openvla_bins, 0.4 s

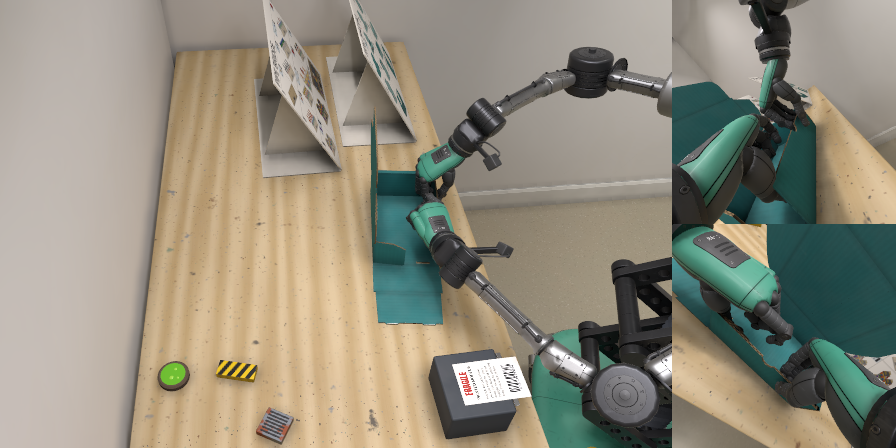R 219 -56 1356, 9 65 75, -98 19 -4, 0, tips 14 39 124, 19 52 124, 4 50 125, -13 46 121, -27 49 110. L 195 3 1307, -14 16 98, 17 98 -13, 25, tips 17 -19 106, 16 -75 107, 7 -44 74, -10 -40 66, -21 -39 59. Base. Camera 1001, 2 -68 -73

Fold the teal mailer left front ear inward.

128 128 128 128 128 128 0 128 128 128 129 130 130 128 128 128 128 128 128 128 128 128 128 105 87 123 127 123 67 128 128 128 128 128 128 128 128 128 128 128 128 128 128 128 128 128 128
